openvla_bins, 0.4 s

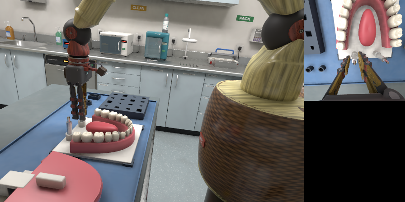R -258 41 703, -10 92 38, -11 37 -92, 28. Base. Camera 404, 10 -92 -38

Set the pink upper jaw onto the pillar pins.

129 116 122 128 128 128 55 128 128 128
